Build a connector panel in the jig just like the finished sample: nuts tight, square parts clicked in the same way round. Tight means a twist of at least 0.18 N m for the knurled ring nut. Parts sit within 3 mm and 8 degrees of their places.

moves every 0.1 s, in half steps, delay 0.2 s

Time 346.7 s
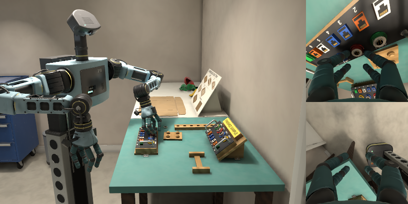C515 R441609459500600500415500552038t518473631i519527631m481526631r481474631e364549462 L500622571527594482555500583031t519523631i519476631m481477631r481523631e502568655

Lt500496500i500506500m500505500r500495500
hold
Lt500496500r500495500
Lt500496500i500501499m500505500r500495500
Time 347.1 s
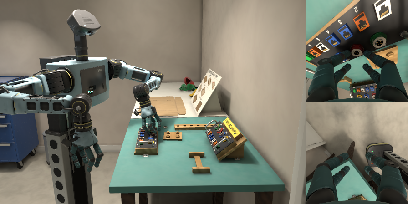C515 R441609459500600500415500552038t518473631i519527631m481526631r481474631e364549462 L500622571528594482554500584027t519521631i519479631m481479631r481521631e502568655

Lt500496500i500500499m500504500r500495500
Lt500501500m500504500r500495500
Lm500504500r500495500
Lm500504500r500495500
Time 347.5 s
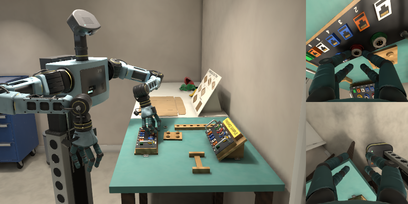C515 R441609459500600500415500552038t518473631i519527631m481526631r481474631e364549462 L500622571528594482554500584022t519518631i519480631m481484631r481515631e502568655

Lm500504500r500495500
Li500500501m500504500r500495500
Li500499500m500504500r500495500
Li500499500m500504500r500495500
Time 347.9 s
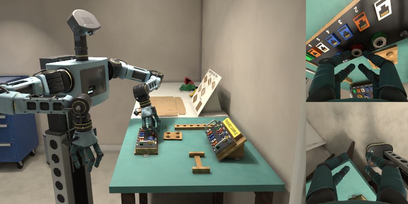C515 R441609459500600500415500552038t518473631i519527631m481526631r481474631e364549462 L500622571528594482554500584024t519520631i519480631m481488631r481510631e502568655

Li500500499m500504500
Lm500505500
Lt500495499i500508498m500507497r500492496
Lt500485495i500523491m500521488r500478487
Lt500496501i500499501m500503500r500498500
Lt500495498i500509497m500512494r500488494
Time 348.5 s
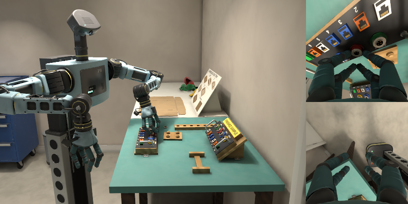C515 R441609459500600500415500552038t518473631i519527631m481526631r481474631e364549462 L500622571528594482554500584023t519519631i519480630m481493631r481506632e502568655

L498500502500506500500m500512495
L496500498500532500500t500493497i500512496m500514494r500485493
L494500496500564500500i500512496m500514494
L490500496500598500500t500496499i500508498m500510496r500489496
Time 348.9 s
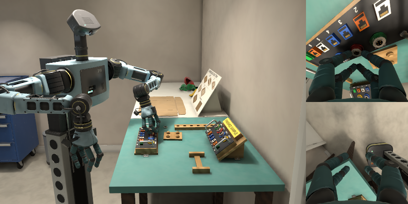C515 R441609459500600500415500552038t518473631i519527631m481526631r481474631e364549462 L500622571528594482555500584019t519516630i519481630m481494631r481505631e502568655

L488502496500618500500i500507498
L486502497500630500500e493472534
L486500499500634500500e497474522
L484500501498636500500e502476508
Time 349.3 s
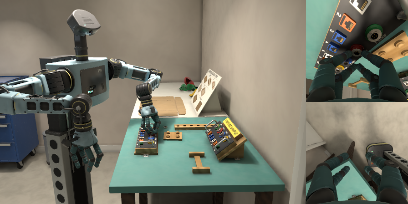C515 R441609459500600500415500552038t518473631i519527631m481526631r481474631e364549462 L498622569517595472586500551019t519517630i519482630m481494632r481505632e501566660

L484500505498636500500
L486500507498636500500
L488500509500636500500
L488500511500636500500
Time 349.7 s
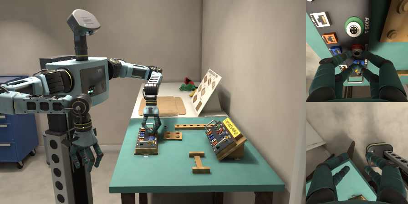C515 R441609459500600500415500552038t518473631i519527631m481526631r481474631e364548462 L495622569493595469598500478019t519517630i519482630m481493632r481505632e501562663

L489500516500636502500
L493500516500636502500
L495500518500636500500
L497500518500636500500
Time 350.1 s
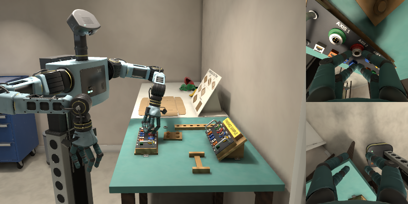C515 R441609459500600500415500552038t518473631i519527631m481526631r481474631e364548462 L493622571474595482555499416019t519517630i519482630m481493632r481505632e503561657

L501500518502636500500e517494433
L503500518502638500500e515490433
L505500516502638500500e513486438
L509500514500636500500e510484446
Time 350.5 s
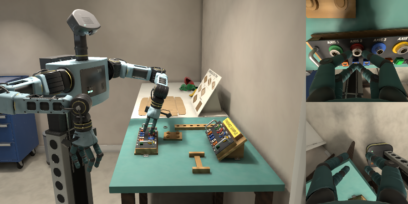C515 R441609459500600500415500552038t518473631i519527631m481526631r481474631e364548462 L492622574468595505482499402019t519517630i519482630m481493632r481505632e506562647

L511500512500636500500
L514500511500636500500
L514500509502634498500
L512500504502626498500
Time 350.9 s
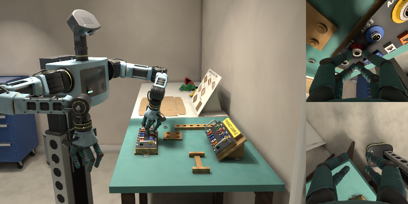C515 R441609459500600500415500552038t518473631i519527631m481526631r481474631e364549462 L494622576481595526418500442019t519517630i519483630m481493632r481505632e508559638

L512502504502610498500
L508502502502574500500
L504502502500540500500
L502504502
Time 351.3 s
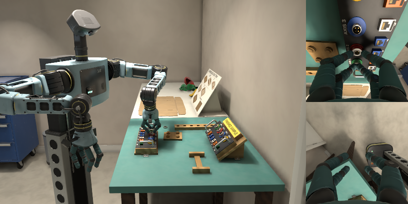C515 R441609459500600500415500552038t518473631i519527631m481526631r481474631e364549462 L496622577504595532401501510015t519516630i519485630m481493632r481505632e509556633

Lt499496499i500505499m500512494r500489494
Li500506498m500514493r500487493
Lt499495499i500507498m500515493r500486492
L500506504500506500500t500495499i500507498m500516492r500485492
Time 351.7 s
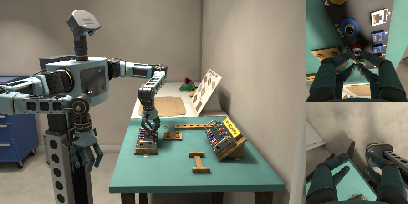C515 R441609459500600500415500552038t518473631i519527631m481526631r481474631e364549462 L497621577510595531404501528012t519515629i519487629m481493632r481505632e509556633

L502506504500518500500t500495498i500508497m500517491r500483491
L502506502500536500500t500494498i500509496m500519490r500481490
L504506500500556500500t500493498i500510496m500520490
L506506500502570500500t500493497i500512495m500521489r500479488
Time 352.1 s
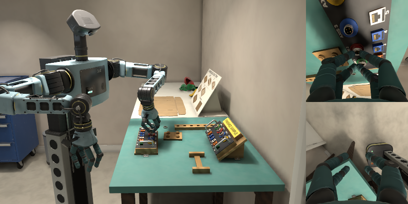C515 R441609459500600500415500552038t518473631i519527631m481526631r481474631e364549462 L498621576512595530406501534008t519513629i519488629m481494631r481505632e509555633

L506506498502578500500t500492497i500513494m500522488r500478487
L506506498502574500500t500491497i500514494m500523487r500477487
L504506498500562500500t500491496i500516493m500524486r500476485
L502506500500544500500t499490496i500517492m500525485r500475484
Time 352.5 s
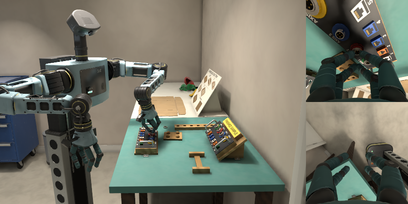C515 R441609459500600500415500552038t518473631i519527631m481526631r481474631e364549462 L499621576522594524425501567008t519512629i519488629m481494631r481505632e509554634

L502506500t499489495i500518491m500526484r500474483
L500506502500512500500m500527483r500473482
Lt499488495i500520490m500528482r500472482
Lt499487494i500521489m500529481r500471480
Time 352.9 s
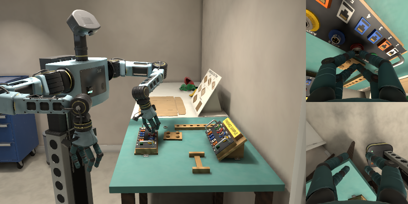C515 R441609459500600500415500552038t518473631i519527631m481526631r481474631e364549462 L499621575527594518443500582008t519512628i519488629m481494631r481504631e509552635

Lt499486494i500522488m500530480r500470479
L500506502500502500500i500523487m500531479r500469478
L500506502500512500500t499485493i500524487m500532478r500468478
L502506500500526500500t499484493i500525486m500533477r500467477
L502506498500548500500t499483492i500526485m500533476r500466475
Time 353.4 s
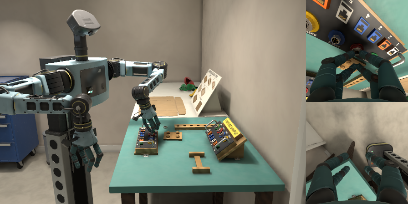C515 R441609459500600500415500552038t518473631i519527631m481526631r481474631e364549462 L499621575528594518445501583008t519512628i519488629m481494631r481504631e509552636

L502506496500562500500i500527484m500534475r500465474
L502506496500564500500t499482491i500528483m500535474r500465473
L500506496500554500500t499481490i500529482m500536472r500464471
L500506498500536500500
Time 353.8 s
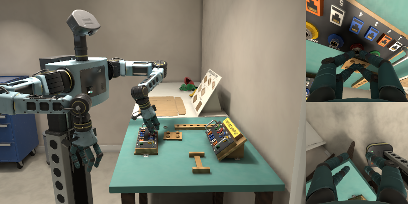C515 R441609459500600500415500552038t518473631i519527631m481526631r481474631e364549462 L500621574531594512464500593008t520512628i519488629m481495631r481504631e509551638

hold
hold
hold
hold
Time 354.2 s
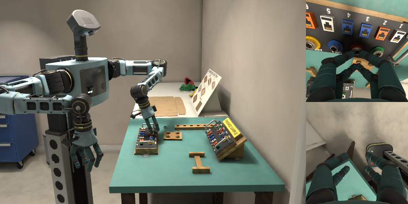C515 R441609459500600500415500552038t518473631i519527631m481526631r481474631e364549462 L500621573533594504487500599008t520512628i519488629m481495631r481504631e509549640

L500500502500500500500
hold
hold
hold
hold
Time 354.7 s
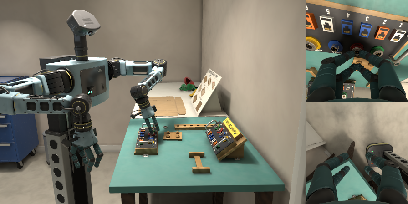C515 R441609459500600500415500552038t518473631i519527631m481526631r481474631e364549462 L500621573533594504487500599008t520512628i519488629m481495631r481504631e509549640

hold
Lm500535472r500465471
Li500530481
Lm500534472
Lt499484492i500526485m500529477r500471477
Lt499496498i500511495m500508491r500492491
Lt499508502i500493501m500485499r500517499
Lt499512503i500488503m500477501r500525501
Lt499514503i500485503
L498500504t499510502i500490502m500487502r500514502
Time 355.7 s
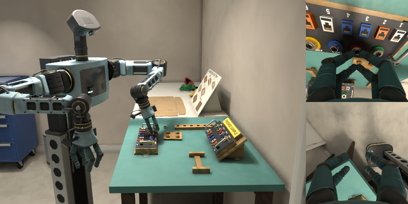C515 R441609459500600500415500552038t518473631i519527631m481526631r481474631e364549462 L500621573533594504488500599008t519512628i519488628m481493628r481506629e509549640

Lt500503500i500496500r500504500
Lt500499500m500499500
L500496504m500501500r500499500
L500494504500498500500r500499500
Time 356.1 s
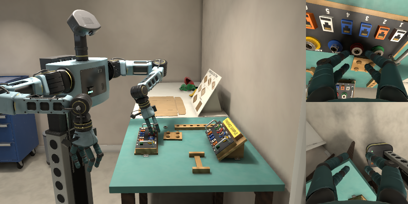C515 R441609459500600500415500552038t518473631i519527631m481526631r481474631e364549462 L500621573533594504488500599034t519525631i519475631m481473631r481527631e509549640

L503482514500490502500m500502500r500498500
L509468528498478504500
L518458551498458506500
L527454573498440508500m500501500
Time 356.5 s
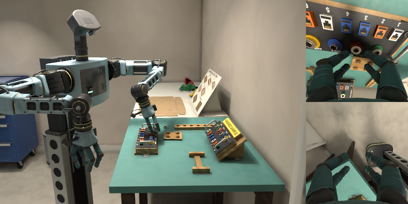C515 R441609459500600500415500552038t518473631i519527631m481526631r481474631e364549462 L501620574532595505485500599032t519524631i519476631m481474631r481526631e509549641

L532464591496424510500
L536476604494416512500m500501500r500499500
L536490608492410512500
L535500610492408512500
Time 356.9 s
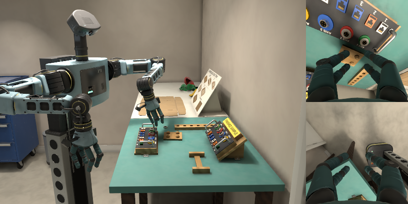C515 R441609459500600500415500552038t518473631i519527631m481526631r481474631e364549462 L505613586525596512453501588032t519524631i519476631m481475631r481525631e507547651

L532514605492410510500
L530526599492414508500
L526540593492420506500
L524552587490424504500
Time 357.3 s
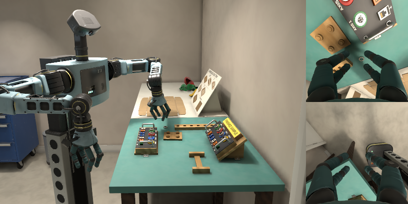C515 R441609460500600500415500552038t518473631i519527631m481526631r481474631e364549462 L510614603511598516416501554032t519524631i519476631m481476631r481524631e499548668

L523558579492430502500
L519556571492438502500
L516546557494450500500
L510534542494464500500
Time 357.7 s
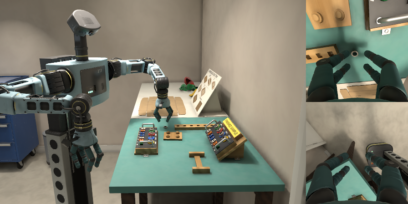C515 R441609460500600500415500552038t518473631i519527631m481526631r481474631e364549462 L514622617502599513401500515032t519524631i519476631m481476631r481524631e491550680

L505522526496478498500
hold
hold
L498500502500498500500
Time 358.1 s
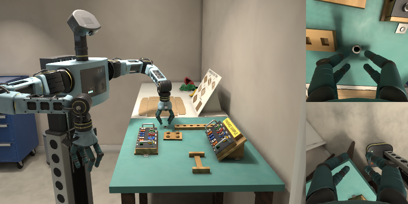C515 R441609460500600500415500552038t518473631i519527631m481526631r481474631e364549462 L516628623499599510400500494032t519524631i519476631m481476631r481524631e486551684

hold
hold
L500504500
L500510500
L498516500
